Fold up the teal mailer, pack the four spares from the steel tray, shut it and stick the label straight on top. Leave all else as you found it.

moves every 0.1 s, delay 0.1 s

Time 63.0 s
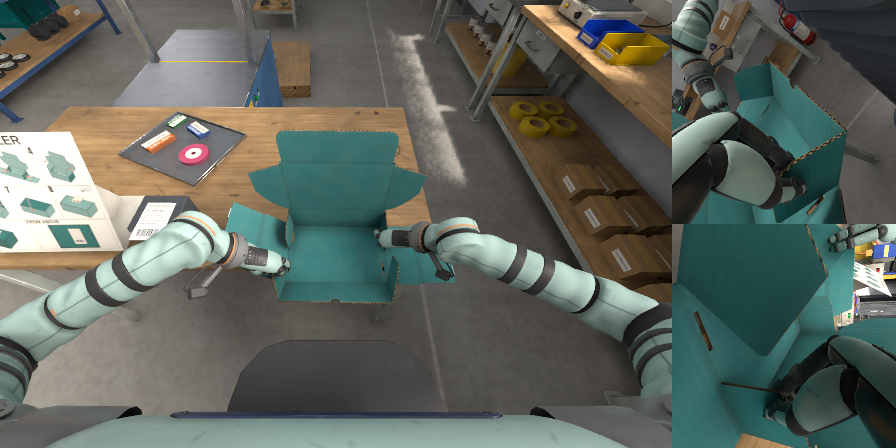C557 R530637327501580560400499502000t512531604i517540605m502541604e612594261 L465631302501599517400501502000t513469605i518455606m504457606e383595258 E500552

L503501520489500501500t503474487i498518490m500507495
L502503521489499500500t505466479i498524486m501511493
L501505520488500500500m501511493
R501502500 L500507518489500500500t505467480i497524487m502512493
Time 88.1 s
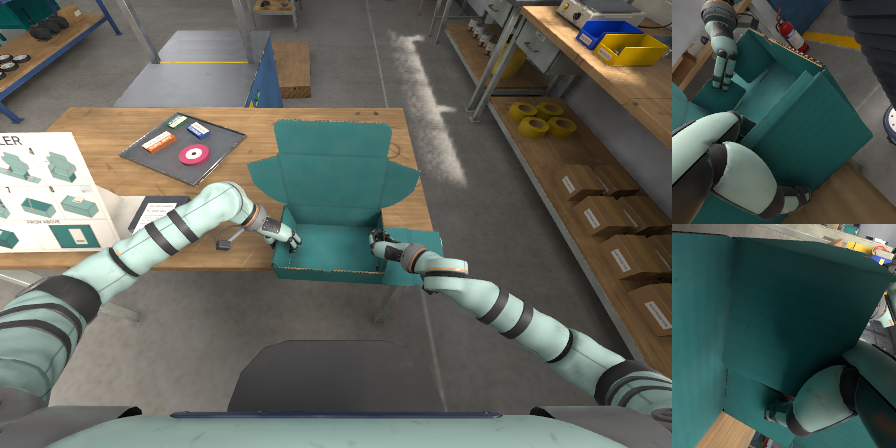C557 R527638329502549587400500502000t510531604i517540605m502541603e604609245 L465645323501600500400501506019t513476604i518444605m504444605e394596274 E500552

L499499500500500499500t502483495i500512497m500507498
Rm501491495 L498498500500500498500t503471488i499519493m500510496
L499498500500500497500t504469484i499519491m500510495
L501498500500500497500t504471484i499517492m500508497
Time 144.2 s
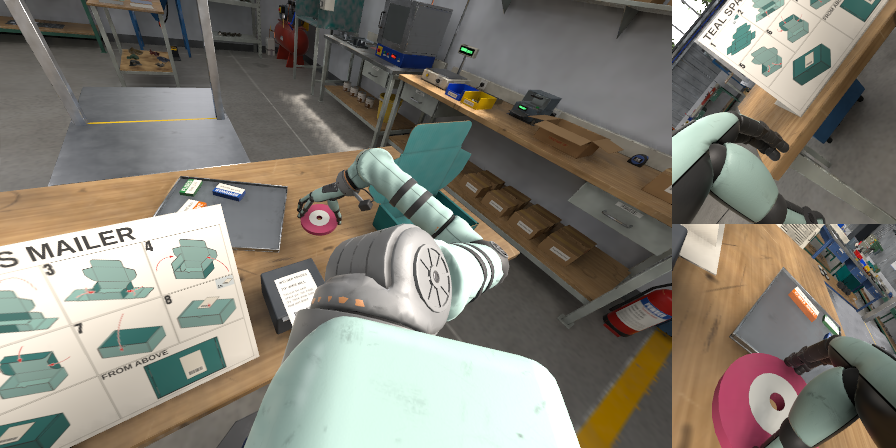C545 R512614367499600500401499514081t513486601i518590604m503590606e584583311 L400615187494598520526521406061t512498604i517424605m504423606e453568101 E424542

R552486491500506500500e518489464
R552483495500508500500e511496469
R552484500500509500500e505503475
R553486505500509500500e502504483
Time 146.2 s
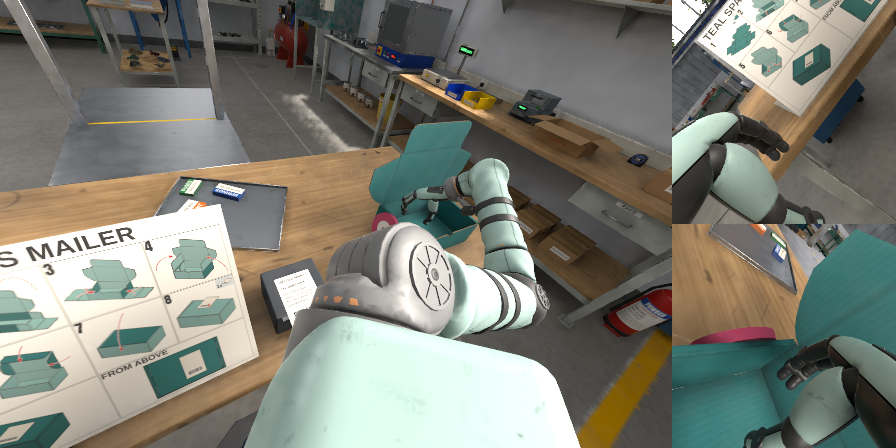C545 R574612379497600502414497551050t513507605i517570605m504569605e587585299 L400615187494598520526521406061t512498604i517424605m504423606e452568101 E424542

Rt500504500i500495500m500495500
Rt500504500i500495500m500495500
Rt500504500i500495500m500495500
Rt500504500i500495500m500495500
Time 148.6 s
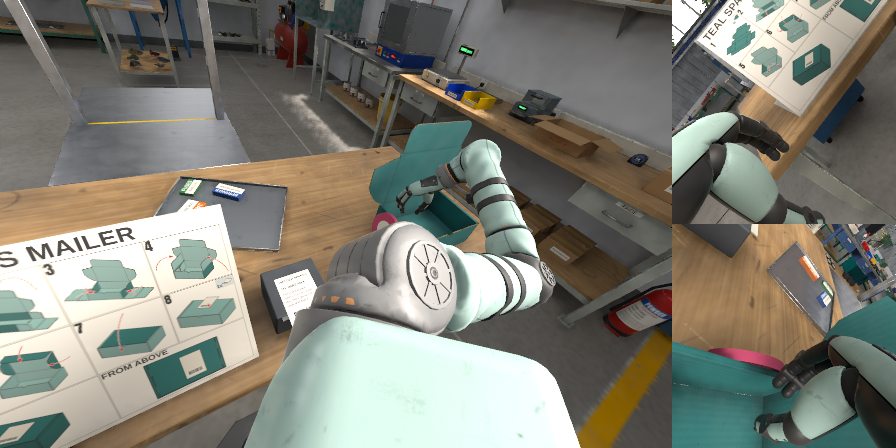C545 R567606378506599510400505505028t513519605i517559605m504559606e588578306 L400615187494598520526521406061t512498604i517424605m504423606e453568101 E424542

R488498495502481497500e498498507
R488498495502482496500
R489499495502482496500
R489499494502482496500
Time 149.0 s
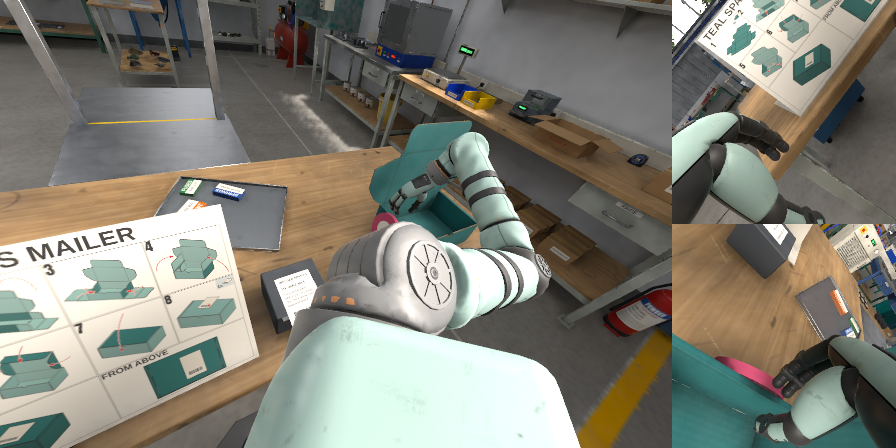C545 R562606376508598515403512477028t513519605i517559605m504559606e587577309 L400615187494598520526521406061t512498604i517424605m504423606e452568101 E424542

R489500494502483496500
R492503496502487497500
R496507498501493499500
R499510499500497500500
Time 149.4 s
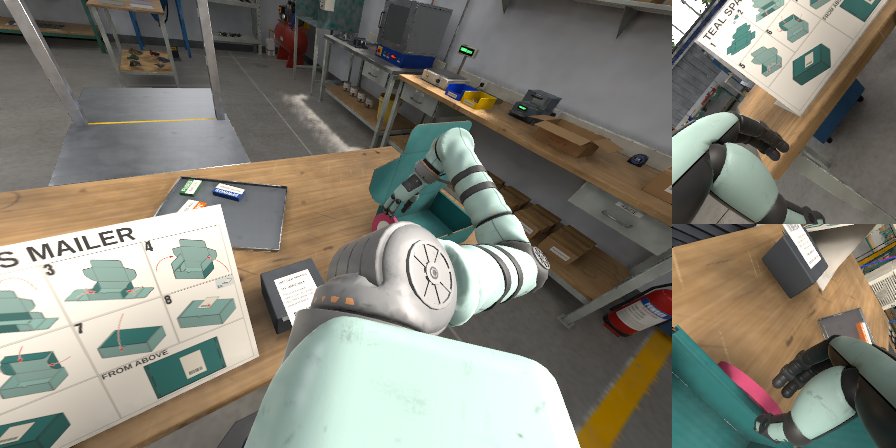C545 R558607374509597520412518457028t513519605i517559605m504559606e587577310 L400615187494598520526521406061t512498604i517424605m504423606e453568101 E424542

R500511499
R500507499
R500502500
hold
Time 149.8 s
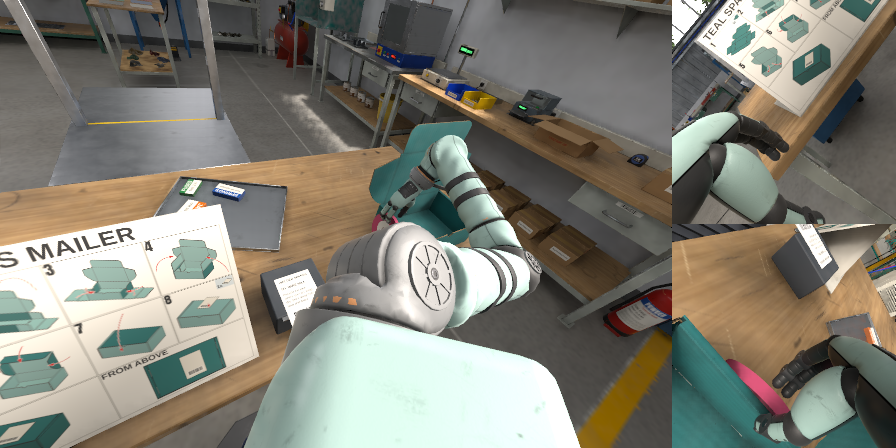C545 R558611374509598520412517455028t513519605i517559605m504559606e586580309 L400615187494598520526521406061t512498604i517424605m504423606e453568101 E424542

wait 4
R501498499
hold
R501499500
R501499500
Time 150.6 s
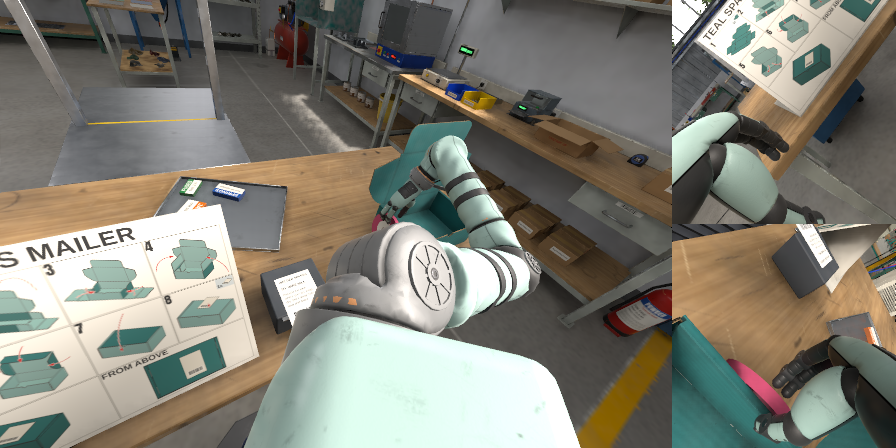C545 R558611374509598520412517455028t513519605i517559605m504559606e586579310 L400615187494598520526521406061t512498604i517424605m504423606e453568101 E424542

hold
R499499499
R497500498
R495500496
R493500496e498506499
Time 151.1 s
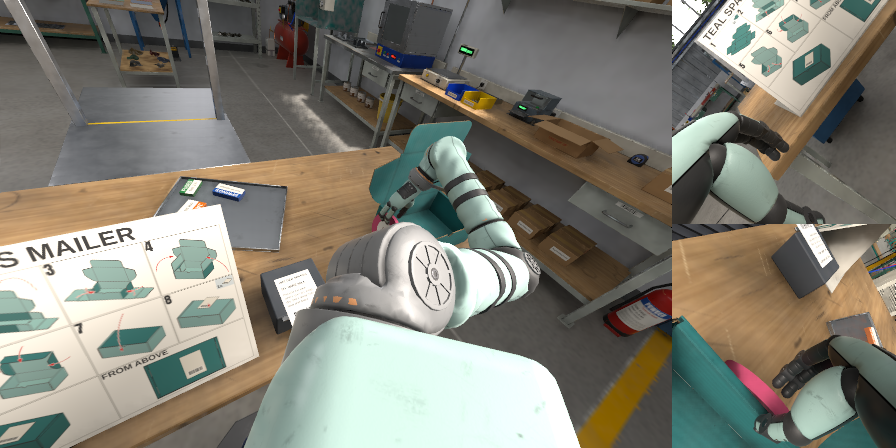C545 R557612373509598520412517455028t513519605i517559605m504559606e586580309 L400615187494598520526521406061t512498604i517424605m504423606e453568101 E424542

R492499496
R493499496
R493500495
R492502495
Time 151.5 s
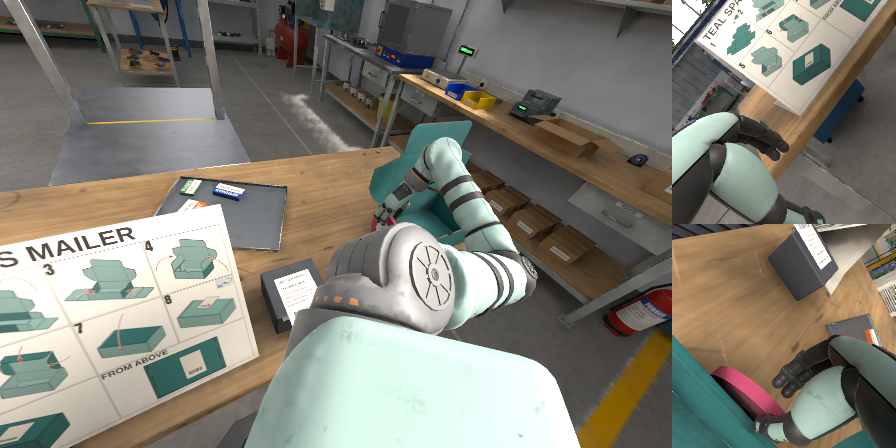C545 R553612371509597520412518455028t513519605i517559605m504559606e585582308 L400615187494598520526521406061t512498604i517424605m504423606e453568101 E424542

R493504496
R496507497
R497507498
R499504499
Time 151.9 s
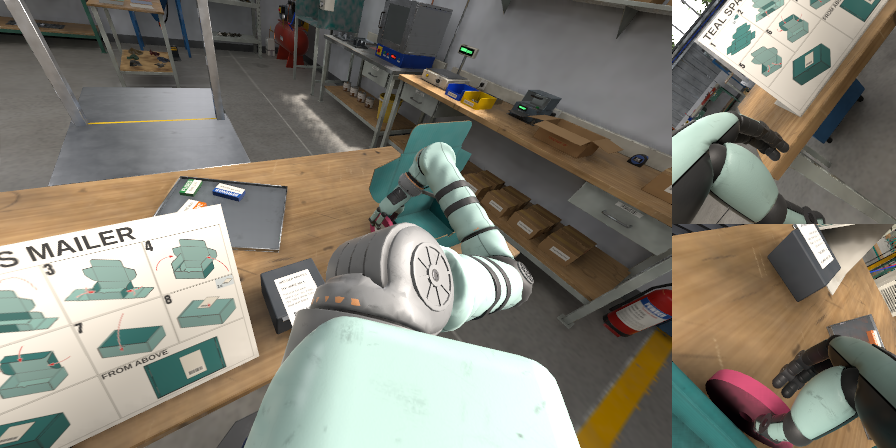C545 R551615370509598520412517455028t513519605i517559605m504559606e585585307 L400615187494598520526521406061t512498604i517424605m504423606e453568101 E424542

hold
hold
Rt500503500i500498500m500498500
Rt500507500i500495500m500494500
Ri500495500
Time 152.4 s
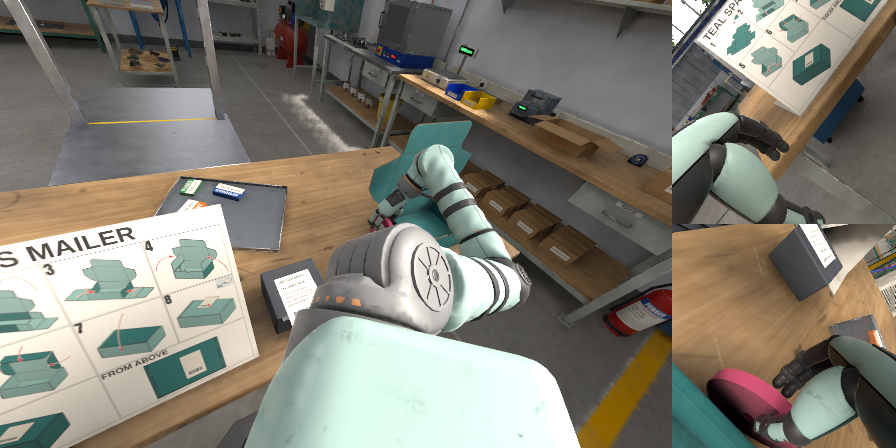C545 R551616370509598520412517455025t513520605i517558605m504558606e584585307 L400615187494598520526521406061t512498604i517424605m504423606e453568101 E424542

Rt500506500i500494500m500494500
Rt500505500i500494500m500494500
Rt500505500i500494500m500494500
Rt500506500i500494500m500494500
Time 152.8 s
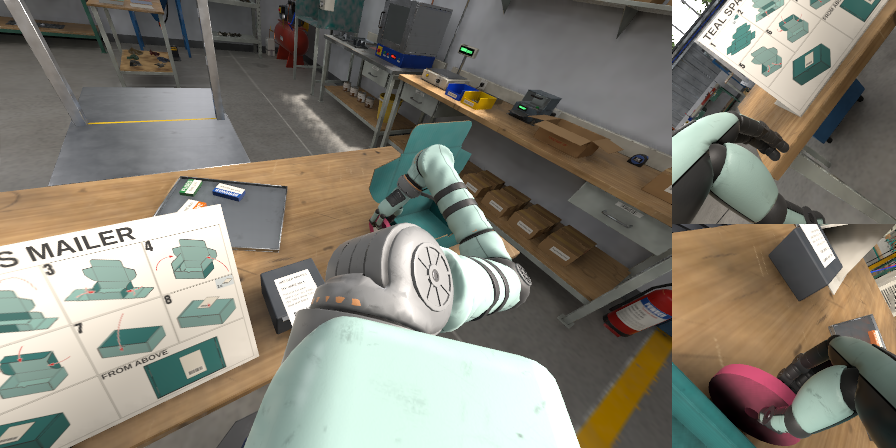C545 R551616370509598520412517455011t513527605i517551606m504551606e584585307 L400615187494598520526521406061t512498604i517424605m504423606e453568101 E424542

Rt500501499i500494499m500499499
Rt501511496i500494498m500496498
R500499500t502523491i499488495m500493496
Rt504532485i499483491m500490495
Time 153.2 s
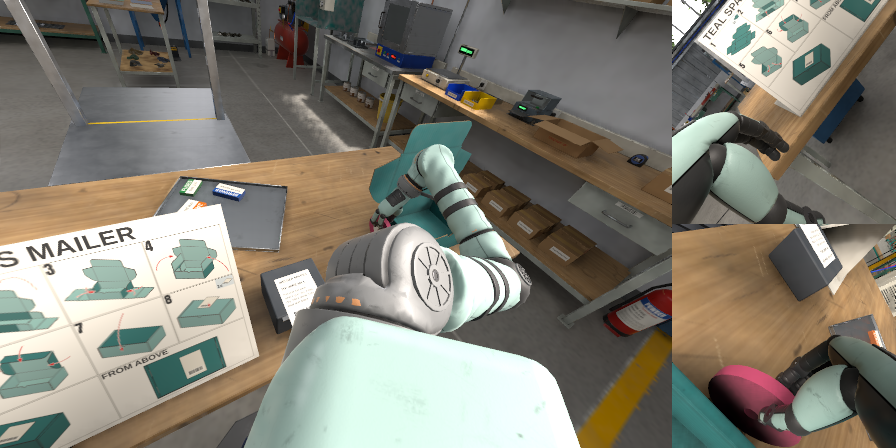C545 R551616370509598520412517455008t513528605i518548606m504549606e584585307 L400615187494598520526521406061t512498604i517424605m504423606e453568101 E424542

Ri499482491
Ri499481491m501489495
hold
hold
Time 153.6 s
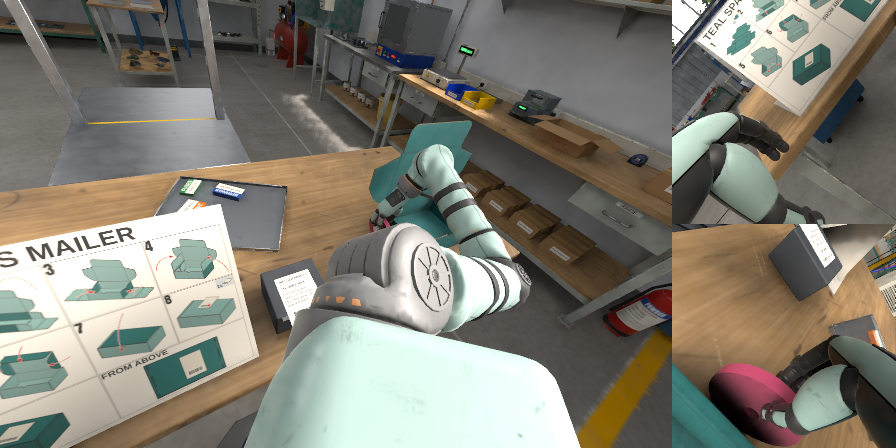C545 R550616370509598520412517455006t513530605i519548605m504549606e584585307 L400615187494598520526521406061t512498604i517424605m504423606e453568101 E424542

R501492499
R501484499500501500500
R500474498500505500500
R500467495500510500500e509480497
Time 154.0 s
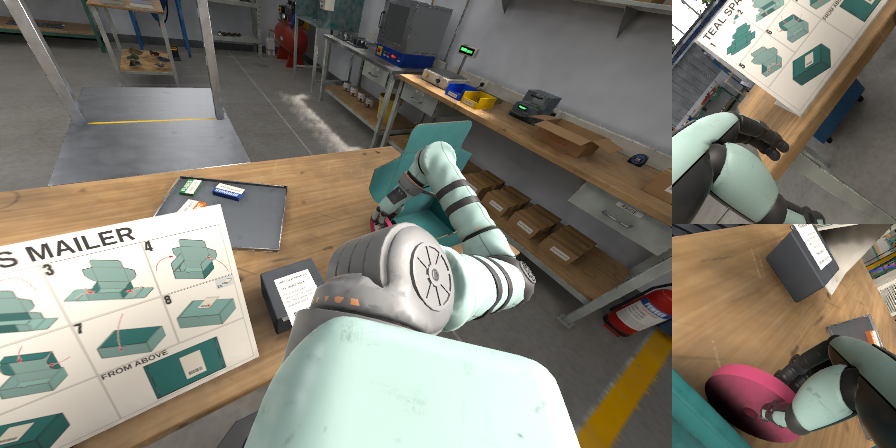C545 R551611370509598520411517457006t513530605i520548605m504549606e587580307 L400615187494598520526521406061t512498604i517424605m504423606e453568101 E424542

R503464495500512499500e510480494
R507465496500513499500
R513468498500513500500e508481493
R520472501500512500500e505489494
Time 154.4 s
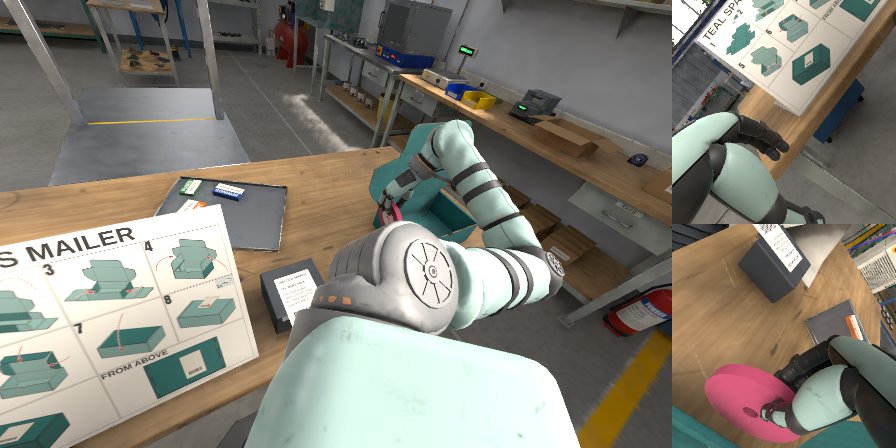C545 R553596368514597518405519474006t513530605i520548605m504549606e591571305 L400615187494598520526521406061t512498604i517424605m504423606e453568101 E424542

R527481504500513499500e503493496
R532490507500513499500e501500497
R533495510500513497500e499504500
R532499512500512495500e499500503
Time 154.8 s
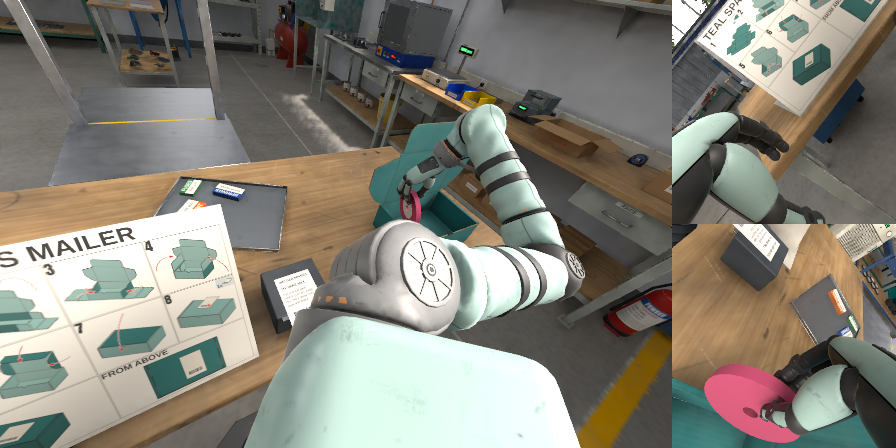C545 R565590370518597515402519493006t513530605i520548605m504549606e591570304 L400615187494598520526521406061t512498604i517424605m504423606e452568101 E424542

R531504512500512494500e499500503
R530509512500513494500e498503504
R527515511499513494500e496509505
R523521509499512494500
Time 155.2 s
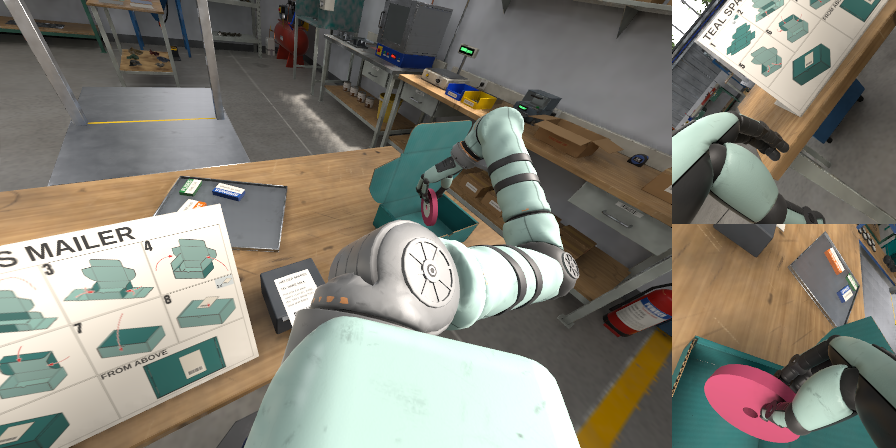C545 R579593375528596509404527512006t513530605i520548605m504549606e590572305 L400614187494598520526521406061t512498604i517424605m504423606e453568101 E424542

R517526507500512494500
R512529505500513494500t505530485i496481490m500488494
R507530503500512495500
R502528502500510495500e490525498
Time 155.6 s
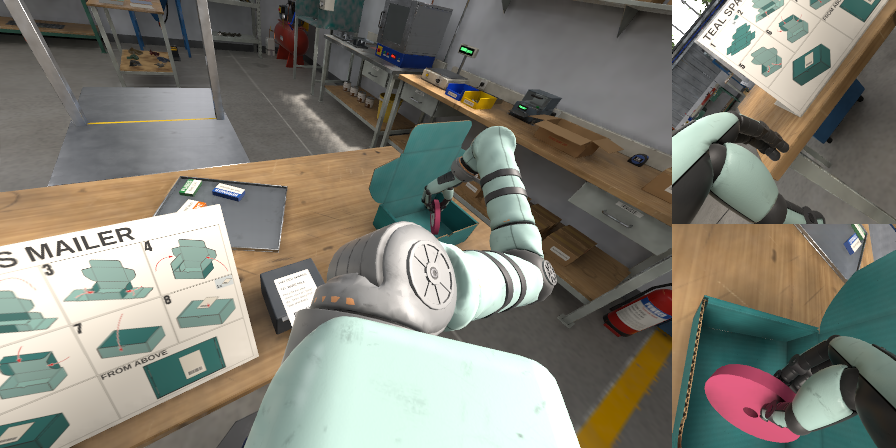C545 R587606378536593501411534530006t513530605i520548605m505549606e587581305 L400614187494598520526521406061t512498604i517424605m504423606e452568101 E424542

R500520500500506497500
R499511500
R499507500
R500506499
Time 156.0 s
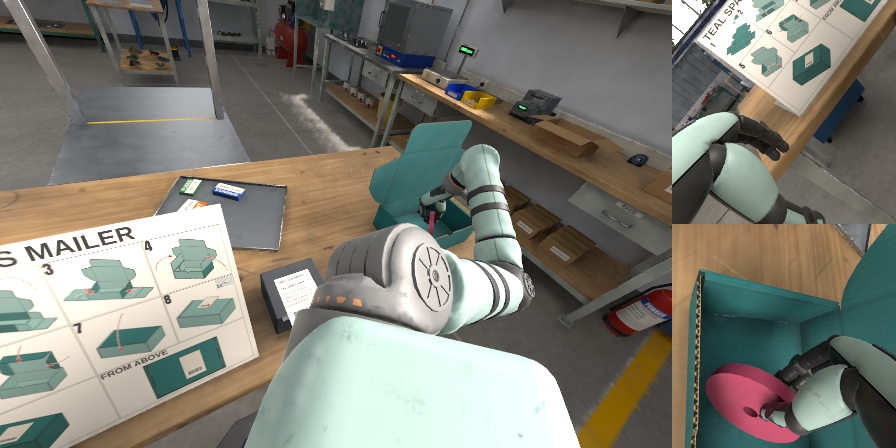C545 R587614378539592498415537536006t514530605i520548605m505549606e584586305 L400614187494598520526521406061t512498604i517424605m504423606e453568101 E424542

R500503499
hold
hold
hold
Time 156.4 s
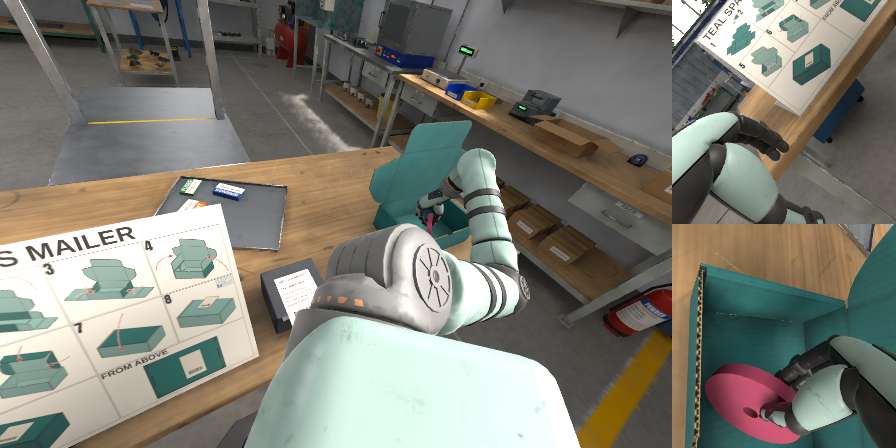C545 R587616378539592498415537536006t514530605i520547605m505549606e584587305 L400614187494598520526521406061t512498604i517424605m504423606e453568101 E424542

Rt502516494i498490496m499494497
Rt501500500i500499500m500499500
Rt500499500i500501500m500501500
Rt500499500i500501500m501502500
Rt500499500i500502500m500503500
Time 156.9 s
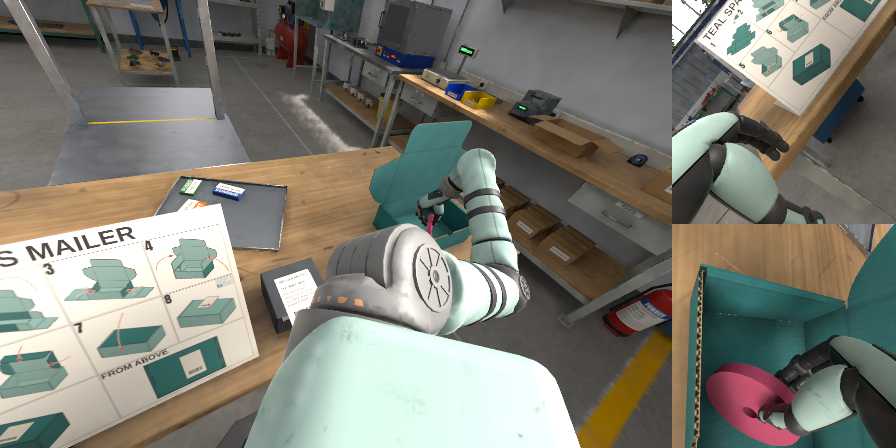C545 R587616378539592498415537536010t514527605i520549606m504550606e584587305 L400614187494598520526521406061t512498604i517424605m504423606e453568101 E424542

Rt500498500i500502500m500503500
Rt499492499i500509499m500508499
Rt499488499i500514499m500512499
Rt499485500i499518500m499516500
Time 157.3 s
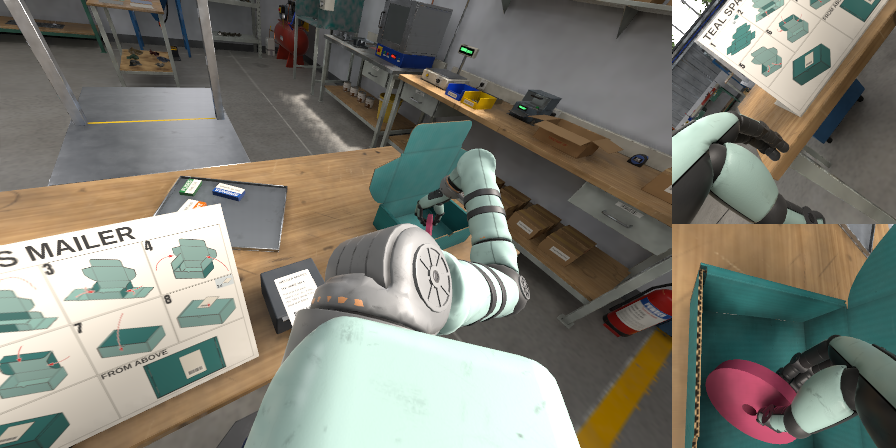C545 R587616378539592498415537536021t514523605i520556605m505556605e584587305 L400614187494598520526521406061t512498604i517424605m504423606e453568101 E424542

Rt499484500i498518500m499517500
Rt500483500i498517500m499518500
Rt500486500i499512500m499519499
Ri500507500m500510499
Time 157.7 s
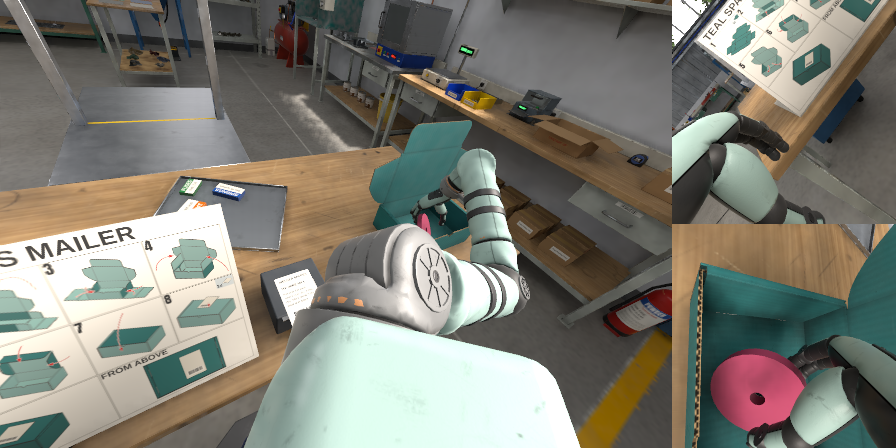C545 R587616378539592498415537536063t513503605i518579605m504578606e584587305 L400614187494598520526521406061t512498604i517424605m504423606e453568101 E424542

Ri500503500m500501500
hold
hold
R499501501499500501500
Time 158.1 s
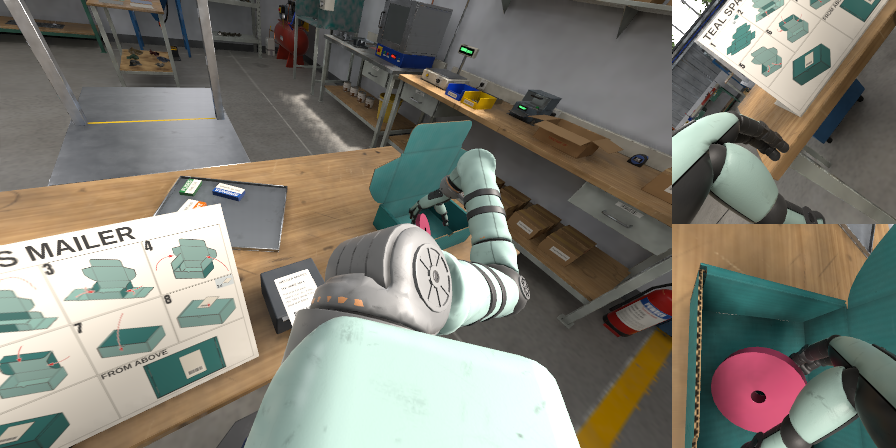C545 R587616378539592498415537536074t513497605i518584605m503583605e584587305 L400614187494598520526521406061t512498604i517424605m504423606e453568101 E424542

R497504502497502503500i500498500
R496506503496502503500
R495507503495502503500
R495507502496502502500i499498500
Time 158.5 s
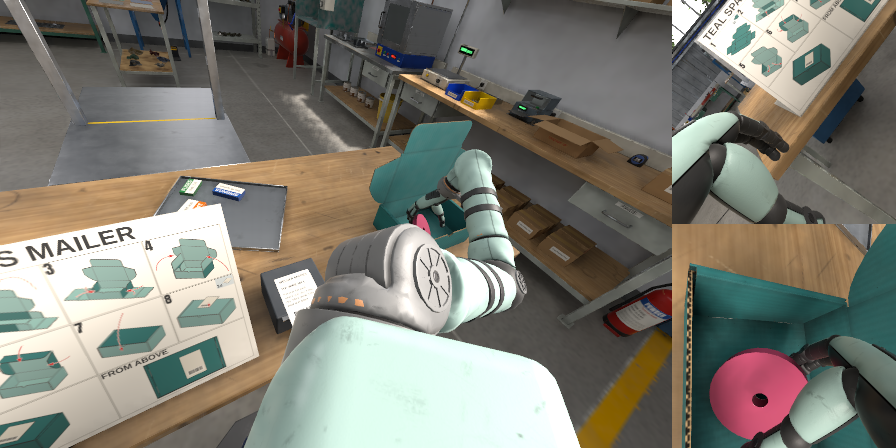C545 R585619379535593492414536536073t513497605i518583605m503583605e583586308 L400614187494598520526521406061t512498604i517424605m504423606e453568101 E424542

R495507501497501501500
R495508501497501501500
R496508502498501501500
R497508502499501501500i500499501
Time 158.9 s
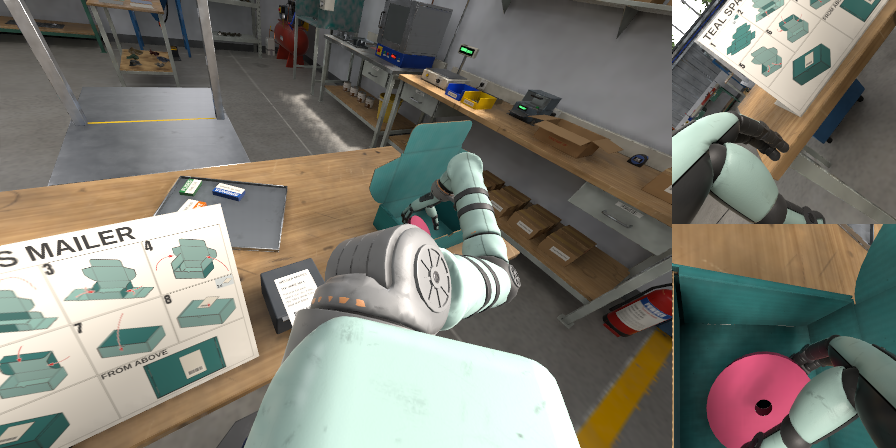C545 R583623380534593487414536536073t513497605i517582605m503583605e582587310 L400614187494598520526521406061t512498604i517424605m504423606e453568101 E424542

R497509501
R497508500500500501500i501499501e494509501
R498507500501500502500
R497505501
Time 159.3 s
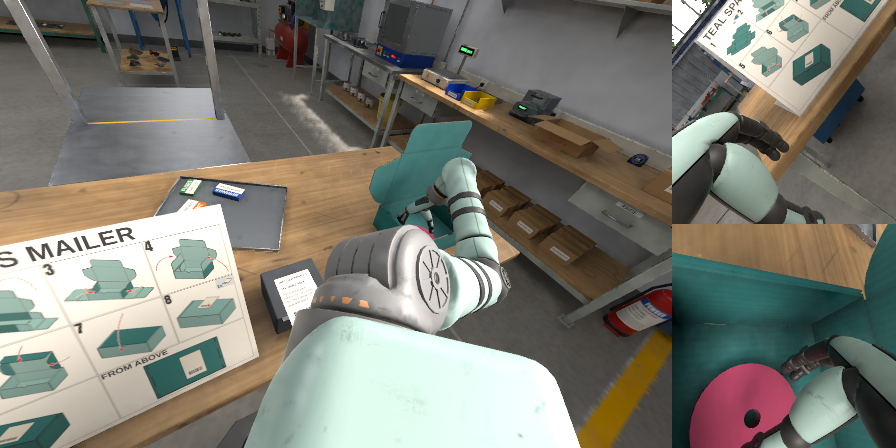C545 R581627381532594487413534537073t513497605i518581606m503583605e579591311 L400615187494598520526521406061t512498604i517424605m504423606e453568101 E424542

R495502502i500501500
R493499503
R493498503
R493498502
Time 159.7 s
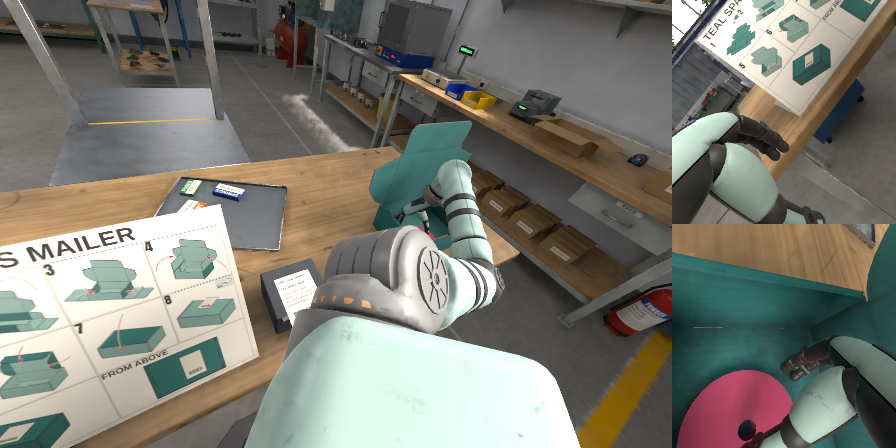C545 R578628382532594487413534537073t513497605i518583606m503583605e579592312 L400615187494598520526521406061t512498604i517424605m504423606e453568101 E424542

R493499502
R495499502
hold
hold
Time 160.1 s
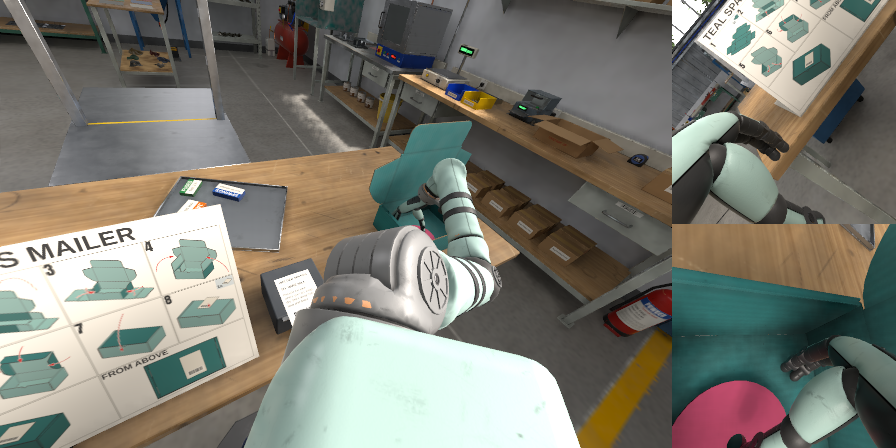C545 R576628383532594487413534537073t513497605i518583606m503583605e578592312 L400615187494598520526521406061t512498604i517424605m504423606e453568101 E424542

hold
R506480497502500506500t500493499i500506499m500507500
R509462494505499512500t500488496i500512496m500512497
R504453493504497511500t500484493i500516492m500516493e515478493
R495451492502495508500t502483491i500516490m500517490e514475496
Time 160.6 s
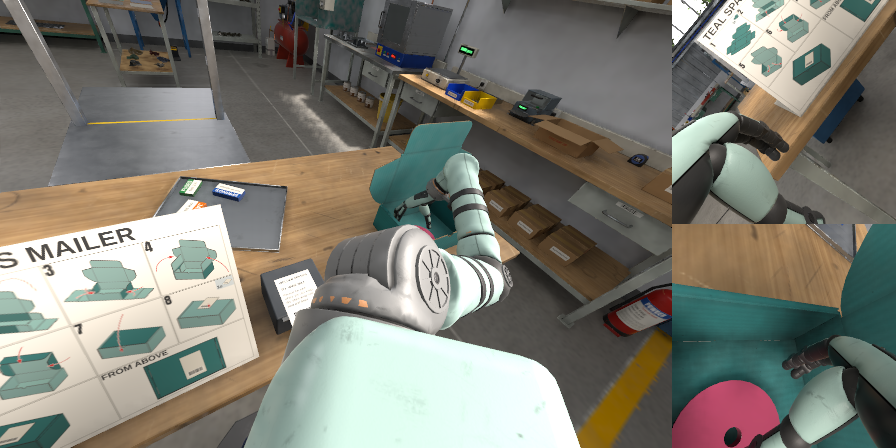C545 R578618381521597492410523537081t513489603i518591603m503592604e583585310 L400615187494598520526521406061t512498604i517424605m504423606e453568101 E424542

R478461485501493506500t497483488i500515488m500515489e512482491
R464476478501493506500t500489492i500512491m500511492e508495485
R457489474501494506500t500495495m500506495e504507480
R455498473501495505500t501498497e500513483
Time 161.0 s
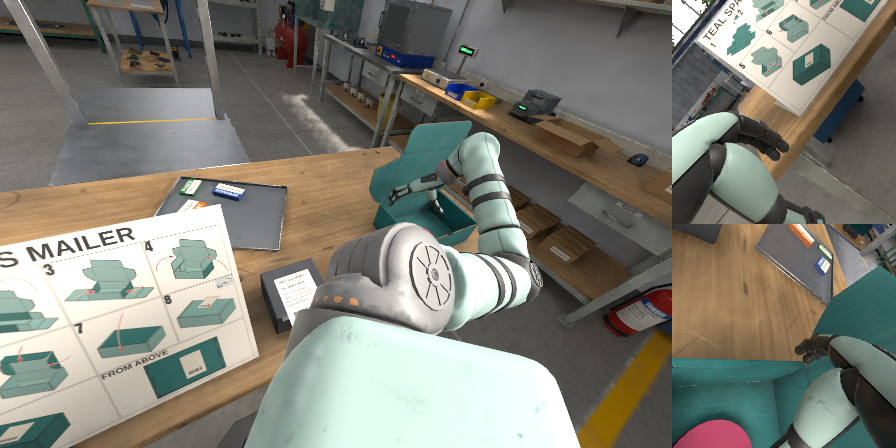C545 R566604374514599496405514528081t512470591i518609591m503609592e587583304 L400615187494598520526521406061t512498604i517424605m504423606e452568101 E424542

R452504476500495505500e496517488
R450507481500495506500e492519495
R449510488500495505500e487522503
R448512493500495505500e483523509
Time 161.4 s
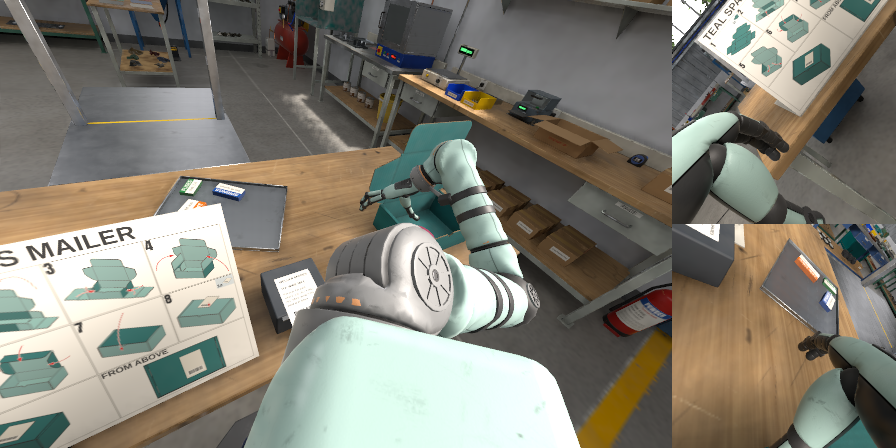C545 R545606365508600499403508522081t513469589i518610590m503611591e583591302 L400614187494598520526521406061t512498604i517424605m504423606e453568101 E424542

R448514499500495505500e479525514
R449514504501496505500
R450511511501497504500
R451507518e471515530
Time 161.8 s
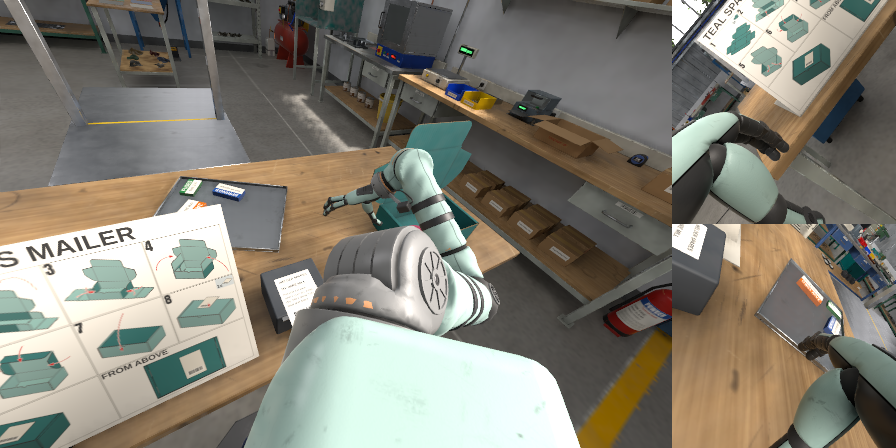C545 R522613366502600500401502515081t513469589i518610590m503611591e574600310 L400615187494598520526521406061t512498604i517424605m504423606e453568101 E424542

R452503522501500502500e468512533
R452500524501501502500e468508533
R452499524e466505532
R452499524501502501500e463504530
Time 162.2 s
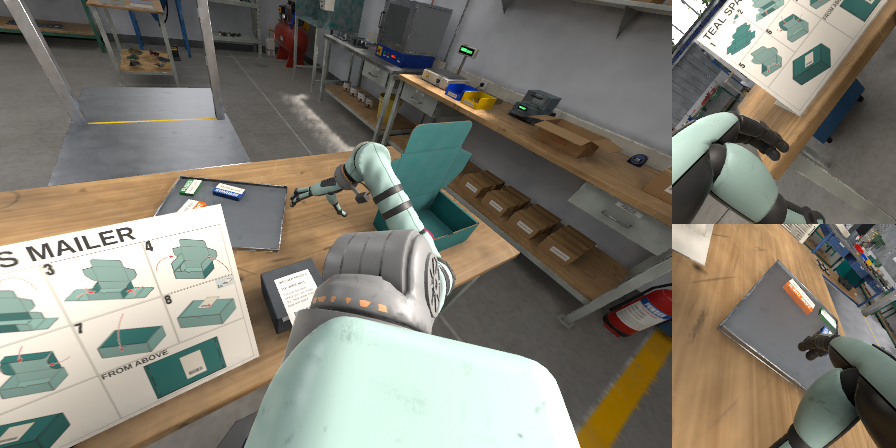C545 R500614376500600499401500515081t513469589i518610590m503611591e559603325 L400615187494598520526521406061t512498604i517424605m504423606e453568101 E424542

R453500524e461503527
R452500523501502501500e460501525
R452499524501502502500e458500523
R452500524e456499520
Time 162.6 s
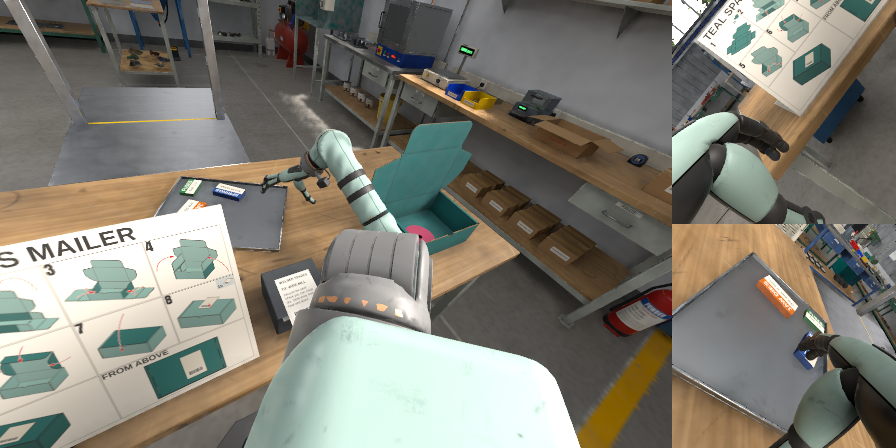C545 R478615387499600499402499517081t513469589i518610590m503611591e542603337 L400615187494598520526521406061t512498604i517424605m504423606e453568101 E424542

R452500523502502501500e455497518
R452500523e454494515
R452502522501502501500e452492513
R452502521501502502500e451490510
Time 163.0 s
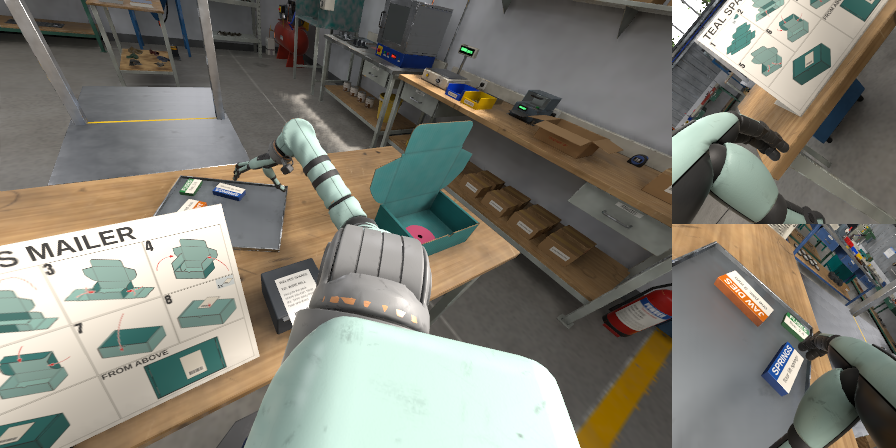C545 R457616398498600499402498519081t513469589i518610590m503611591e521600345 L400614187494598520526521406061t512498604i517424605m504423606e453567100 E424542

R451504520
R454505518502502501500
R472503510
hold
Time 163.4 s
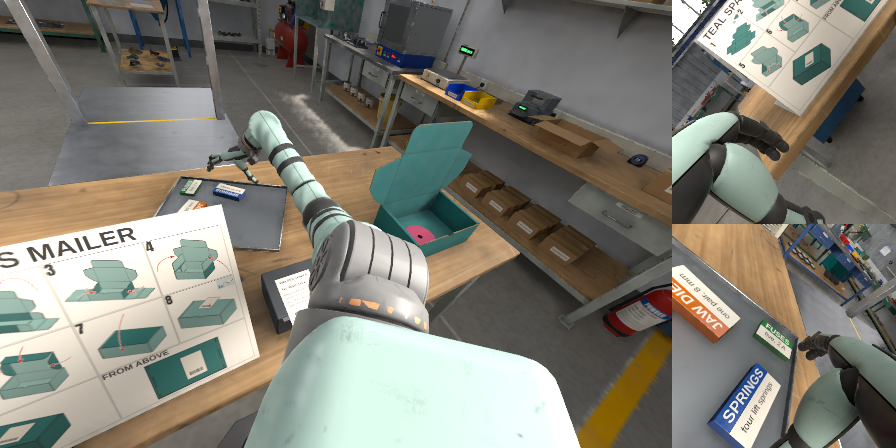C545 R437619406497600499402497522081t513469589i518610590m503611591e504594348 L400615187494598520526521406061t512498604i517424605m504423606e454568100 E424542

hold
hold
R500509498t500502502i500496503m500497502
R499519496500499500500t500508507i500490508m500492507
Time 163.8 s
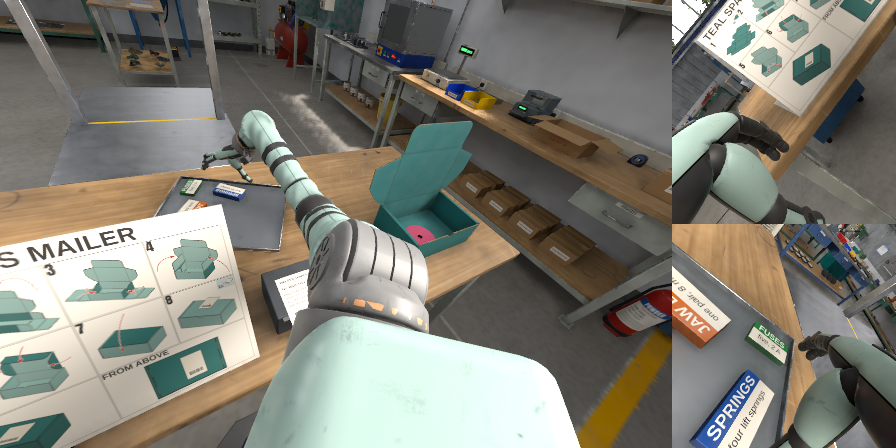C545 R436620406497600501402496522081t513469589i518610590m503610591e503595347 L400615187494598520526521406061t512498604i517424605m504423606e453568100 E424542

R500519497t500511509i500487510m500488509
R501516499t500510507i500493505m500489508
R501514499i500494503m500495503
R501513499t500504502m500497502
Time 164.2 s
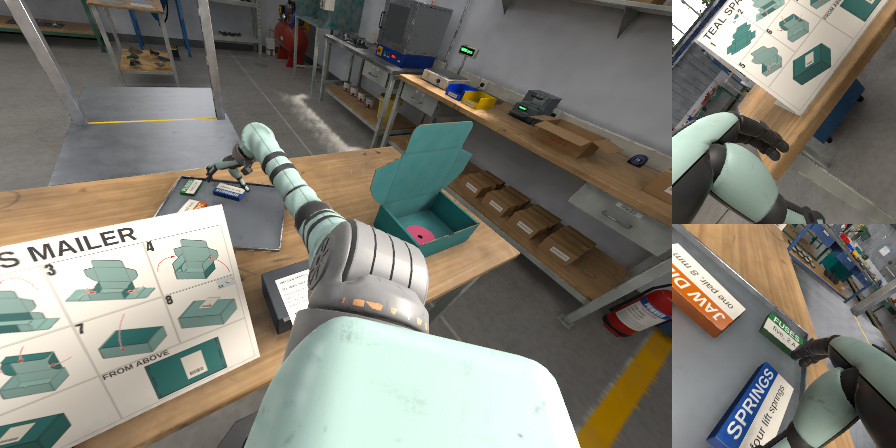C545 R436629406497600500402497521081t513480598i518599599m503598600e504598346 L400615187494598520526521406061t512498604i517424605m504423606e453567100 E424542

R501507499t500499500i500495502
R501501499t500502501i500491504m500494502
Rt500497498i500500501m500499500
Rt500502501i500502499
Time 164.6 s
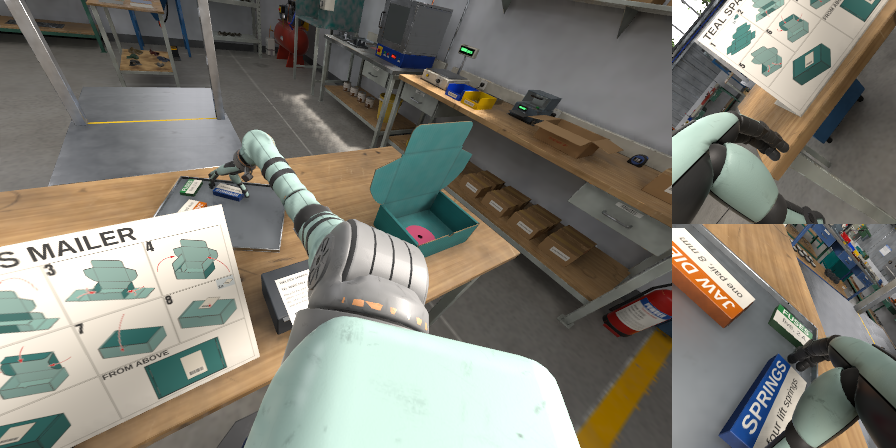C545 R436632405497600500402497521081t513482599i518591602m503594602e504598345 L400615187494598520526521406061t512498604i517424605m504423606e453567100 E424542

Rt500507503i500498501m500498501
Rt500503502i500495503m500497503
Rt500502501i500497502
Rt500504502i500496502m500496502
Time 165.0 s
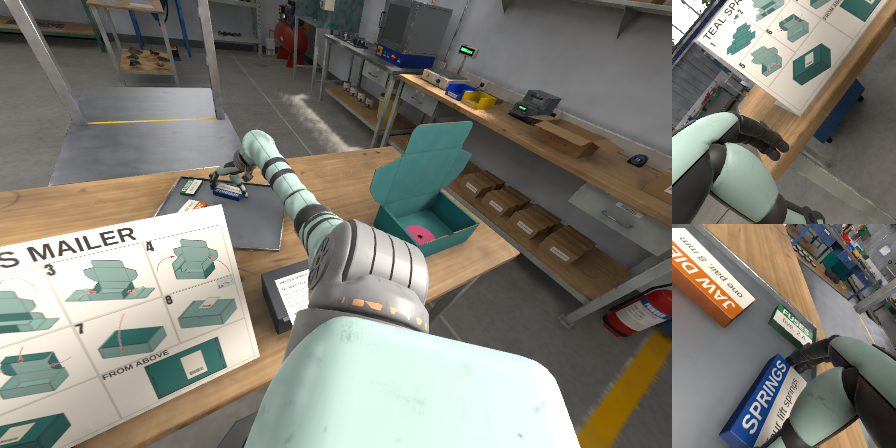C545 R436632405497600500402497521081t513485601i518591604m503593604e503598345 L400615187494598520526521406061t512498604i517424605m504423606e453567100 E424542

Ri500494502m500494501
Rt500504502i500495501
Rt501500500i500499500m500496501
Ri500501500m500494501
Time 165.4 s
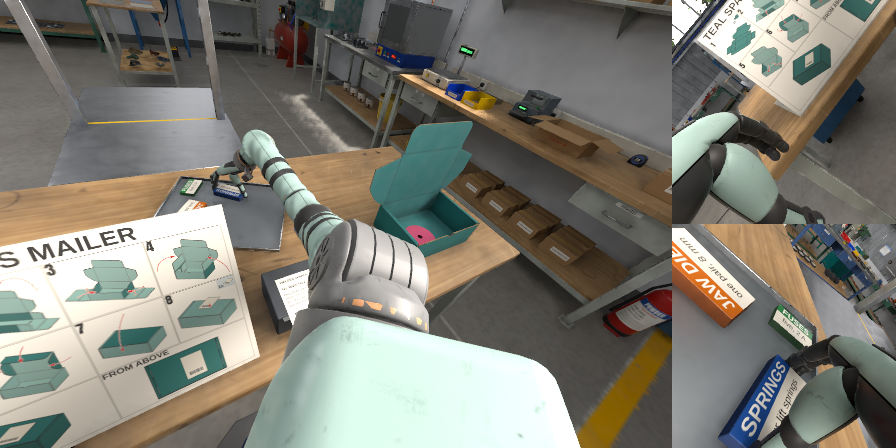C545 R436632405497600500402497521081t513487602i518586605m504587605e503598345 L400615187494598520526521406061t512498604i517424605m504423606e453568100 E424542

Rt500501500
Rm500501500
Rt500510504i500494502m500500499
Rt500515505i500491502m500498500
Rt501519505i500489502m500495500
hold
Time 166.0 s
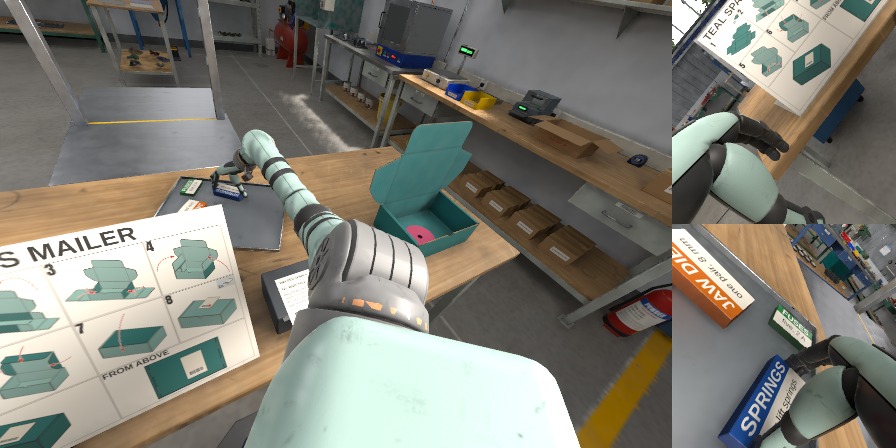C545 R436632406497600500402497521081t512488602i518586605m504585605e503598345 L400615187494598520526521406061t512498604i517424605m504423606e453568101 E424542

Rt501517504
Rm500495501
Ri499491502
R500498500
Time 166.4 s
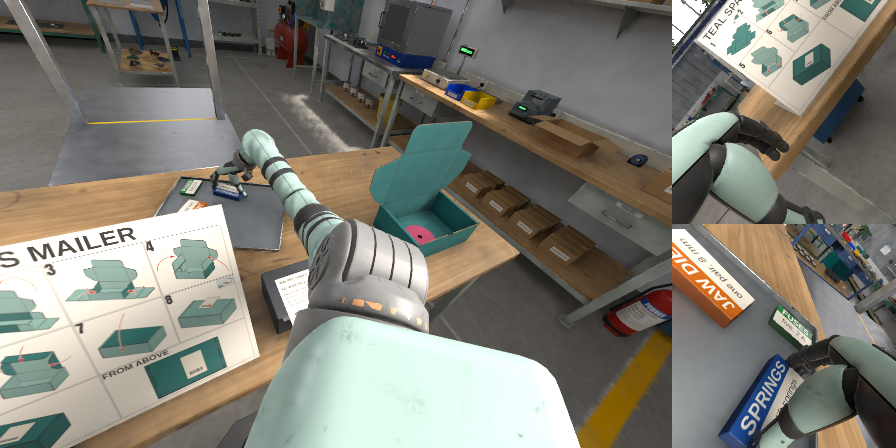C545 R436631406497600500402497521081t513488602i518585605m504585605e503598345 L400615187494598520526521406061t512498604i517424605m504423606e453568101 E424542

R500490499
R504480498
R520476493500499501500i500490502m500494500
R536476487t500510502i500492500e533509498
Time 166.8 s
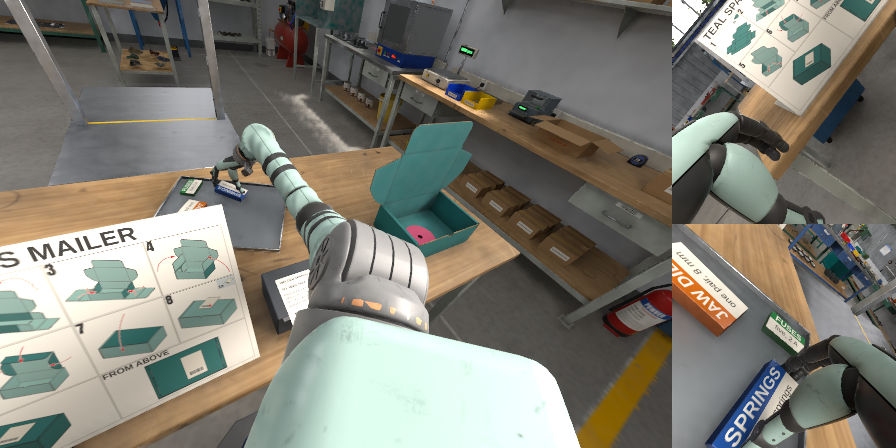C545 R440625404497600501402497520064t513502606i517577607m504580606e508598346 L400615187494598520526521406061t512498604i517424605m504423606e454567100 E424542

R545480483500499500500t500506501m500497499e540511495
R548485480500498499500t499490497i500507498m500499499e543509493
R541490482t499491498i500504499m500495500
R521495490t499494498i500500499m500495500
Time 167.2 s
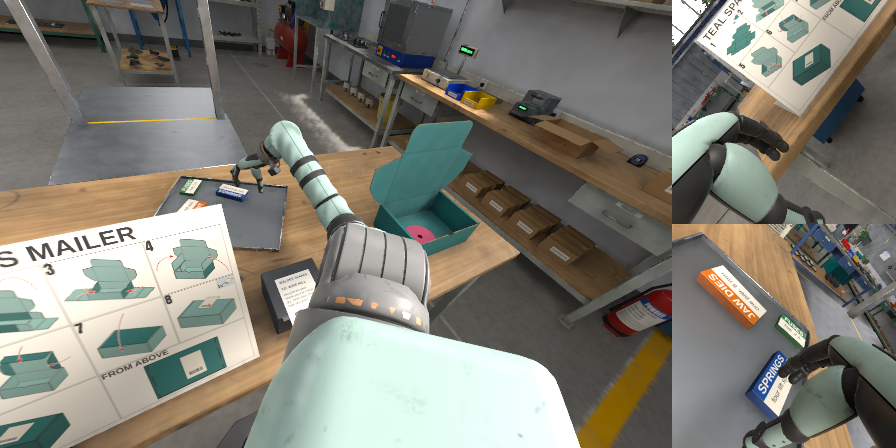C545 R458618396497600502402497519065t513500605i517578606m504577605e526602343 L400614187494598520526521406061t512498604i517424605m504423606e453567100 E424542

Rt500501499m500495500
Ri500497500m500495500
Rt500503500i500496500m500495500
Rt500504500i500495500m500495500
